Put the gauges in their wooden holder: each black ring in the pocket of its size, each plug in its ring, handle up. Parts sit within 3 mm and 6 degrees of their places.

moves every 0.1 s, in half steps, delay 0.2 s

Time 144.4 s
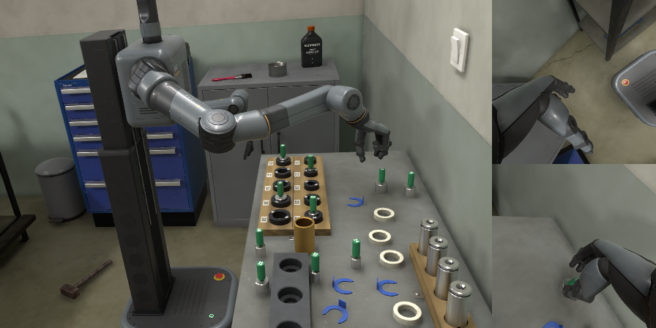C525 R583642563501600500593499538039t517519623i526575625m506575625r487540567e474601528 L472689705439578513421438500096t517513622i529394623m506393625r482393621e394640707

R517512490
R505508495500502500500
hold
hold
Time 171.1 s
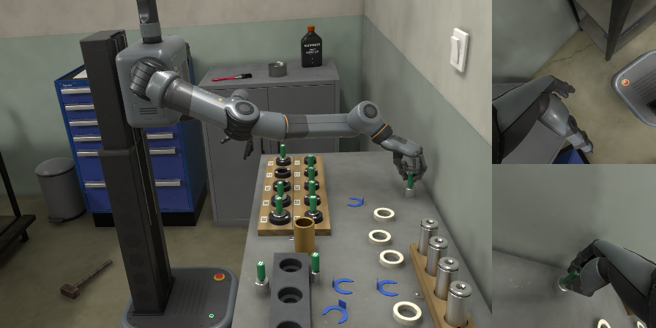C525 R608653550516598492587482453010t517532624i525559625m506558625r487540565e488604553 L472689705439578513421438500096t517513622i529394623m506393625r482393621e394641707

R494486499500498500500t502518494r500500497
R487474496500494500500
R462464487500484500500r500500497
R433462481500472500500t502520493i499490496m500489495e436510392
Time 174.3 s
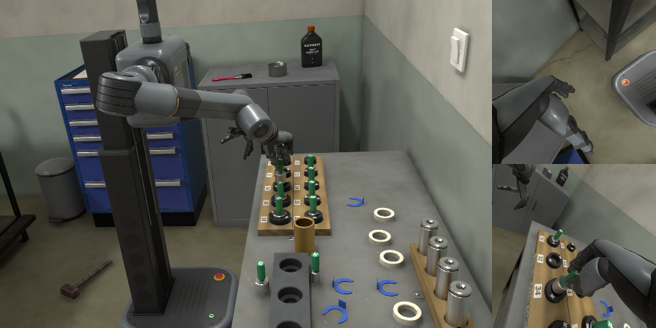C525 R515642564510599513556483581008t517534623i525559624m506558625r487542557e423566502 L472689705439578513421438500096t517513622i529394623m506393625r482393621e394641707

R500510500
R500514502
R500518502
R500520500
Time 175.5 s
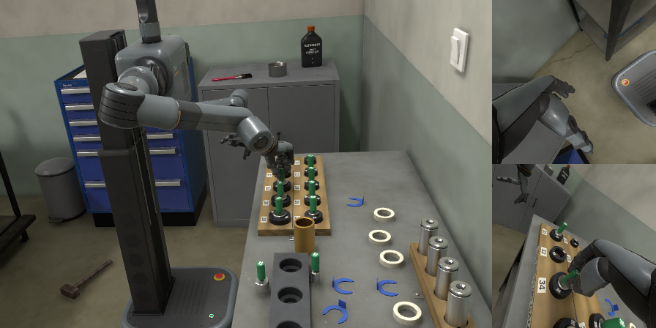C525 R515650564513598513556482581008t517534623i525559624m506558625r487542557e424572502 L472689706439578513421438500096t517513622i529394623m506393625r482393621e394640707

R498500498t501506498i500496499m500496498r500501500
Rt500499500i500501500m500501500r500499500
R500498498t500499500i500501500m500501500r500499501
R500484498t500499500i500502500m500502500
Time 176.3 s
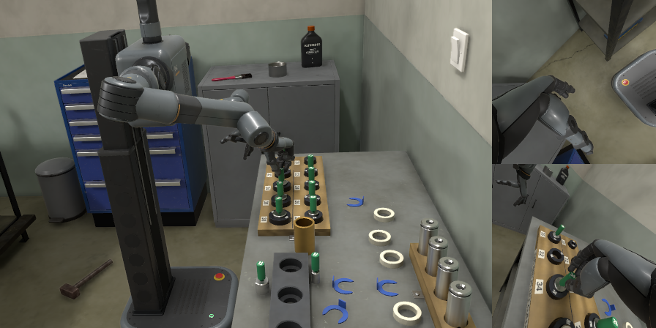C525 R515646563512598513556482581015t517530623i525563625m506561625r487542557e424568502 L472689705439578513421438500096t517513622i529394623m506393625r482393621e394640707

R541472416497528505500i501508500m500508499r500499506
R543484403497534505500i500502500r500500504
R541492401497534505500r500500503
R534498398497536505500
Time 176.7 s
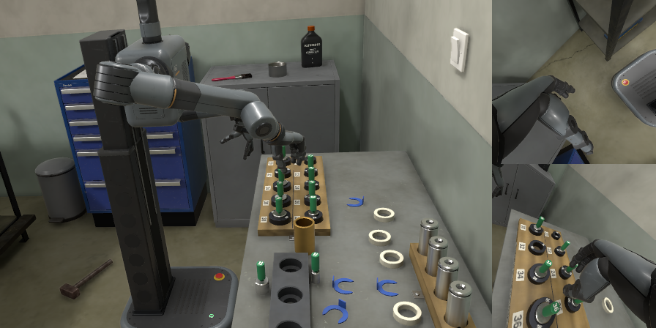C525 R523638549512599509570485570038t517520623i526575625m506574625r487540564e423560504 L472689705439578513421438500096t517513622i529394623m506393625r482393621e394640707

R530502397497536505500
R524506396497536505500r500500501
R520508394497536505500
R515506393497536505500
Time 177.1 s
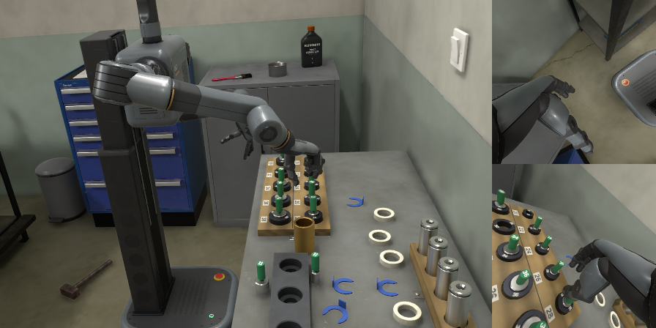C525 R530637526511599505586489549039t516519623i526574625m506575624r487540566e423560504 L472689705439578513421438500096t517513622i529394623m506393625r482393621e394640707

R511506391497536505500
R505506392499536504500
R501506393499536504500
R495508392499534506500
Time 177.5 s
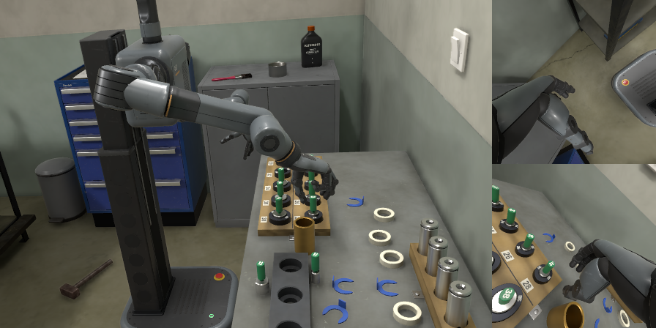C525 R533639503507600501597493524039t516519623i526574625m506575624r487540567e423562503 L472689705439578513421438500096t517513622i529394623m506393625r482393621e394640707

R489510392499534506500
R485510395499534504500
R484512399499532504500
R484514415499528504500
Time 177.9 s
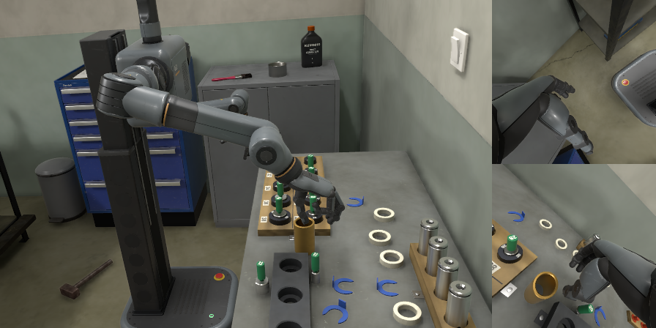C525 R531641479503600500600497498039t516519623i526574625m506575624r487540567e424566502 L472689705439578513421438500096t517513622i529394623m506393625r482393621e394640707

R485516433499522504500
R488514457498514502500
R493512477500508500500
hold
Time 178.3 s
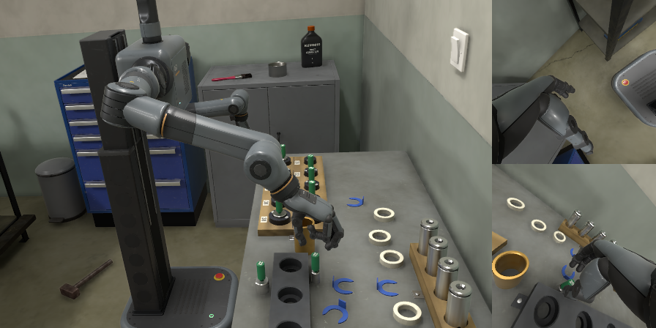C525 R528644462500600500598500479039t516519623i526574625m506575624r487540567e425572502 L472689705439578513421438500096t517513622i529394623m506393625r482393621e394640707

R500502498
hold
hold
R500514500t500503500i500497500m500498500
R502526500t500505500i499495500m500496500
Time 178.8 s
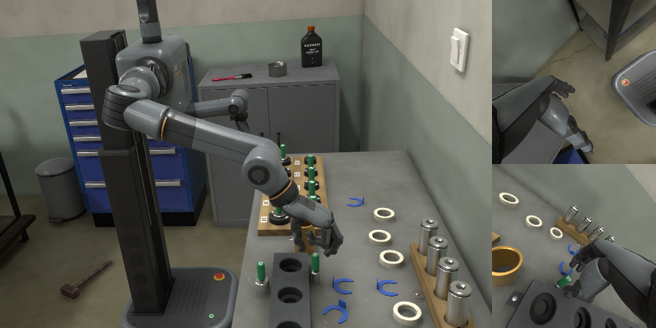C525 R527645460501600500597499477039t516519623i526574625m506575624r487540567e425573501 L472689705439578513421438500096t517513622i529394623m506393625r482393621e394640707

R502532500i499495500m500496500
R500530500t500504500i499494500m500496500
R500522502t500504500i499494500m500496500
R500514502t500504500i499494500m500496500
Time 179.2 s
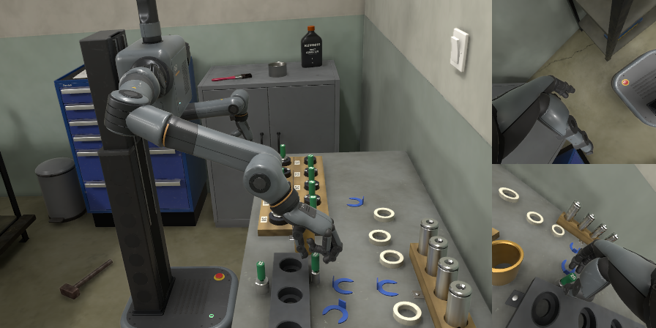C525 R528650460500600500597500477031t517523623i526569625m506571624r487540567e426576501 L472689705439578513421438500096t517513622i529394623m506393625r482393621e394640707

Rt500504500i499494500m500496500e504496499 Le500500500
Rt500504500i499494500m500496500
Rt500504500i499494500m500496500
Rt500504500i499494499m500496500
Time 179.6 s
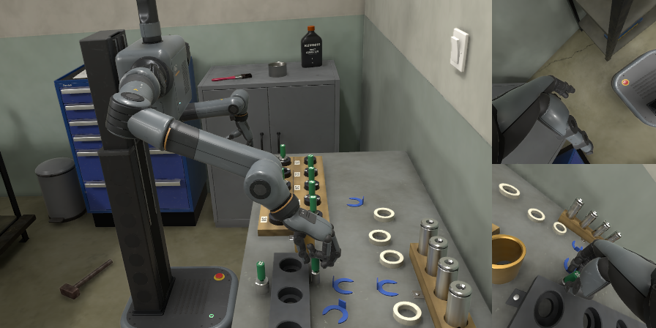C525 R528653460501600500597499477020t517527624i525562625m506566624r487540567e427578501 L472689705439578513421438500096t517513622i529394623m506393625r482393621e394640707

Rt500504500i499493499m500496500
Rt500499500i500499499m500496500
Rm500495500
Rm500495500
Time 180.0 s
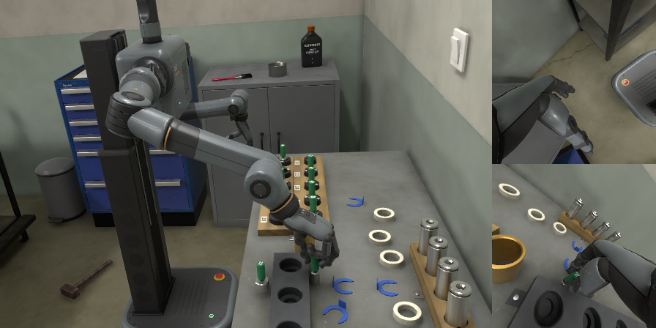C525 R528653460501600500597499477013t516530624i524557625m506561624r487540567e427578501 L472689705439578513421438500096t517513622i529394623m506393625r482393621e394640707

Rt501501500m500495500
R500498500t501508498i500498499m500499499
R500486500t502519495i499493498m500495497r500500497
R501468504t502527490i499489496m500491494
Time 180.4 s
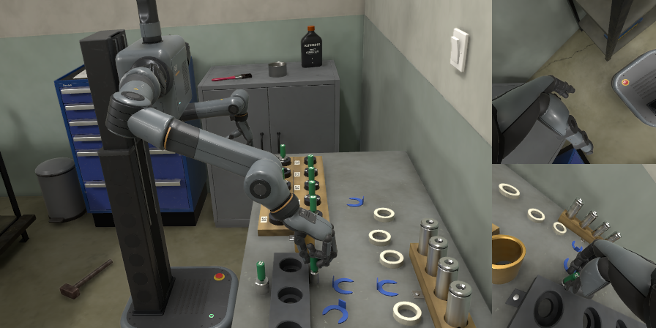C525 R528653460501600500597499477013t517528624i524557624m506557625r487540567e427578501 L472689705439578513421438500096t517513622i529394623m506393625r482393621e394640707

R501442518500496500500t501519494i499491497m500492496r500500497
R503422536500494500500t501516495r500500497
R504422556500492500500t502518494i499490496m500490495r500500497
R506432574500488500500t502521492i499489495m500489494r500500497
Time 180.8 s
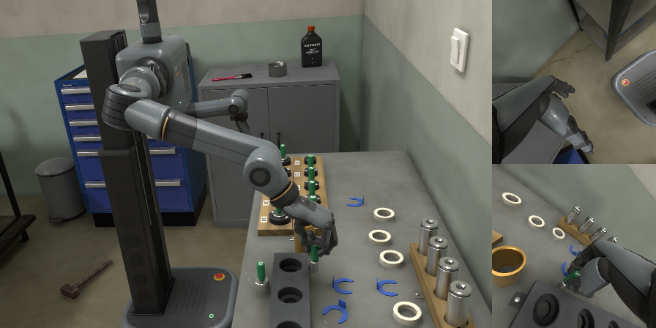C525 R528644462501600500598499479009t517532623i524557624m506558624r487540564e426573502 L472689705439578513422438500096t517513622i529394623m506393625r482393621e394640707

R508448588500486500500t503524491i499488495m500488494r500500497
R509460596500486500500
R510474600500484500500r500501497
R508484604502484500500
